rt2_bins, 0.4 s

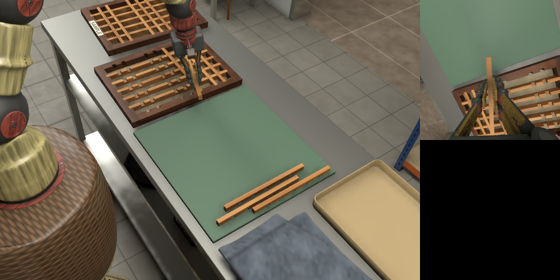R 646 54 122, 13 -9 -99, -79 60 -15, 11. Base. Camera -196 -665 1056, 53 41 -74, 64 -77 3

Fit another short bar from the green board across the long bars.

0 149 183 114 125 121 181 255 128 128 128
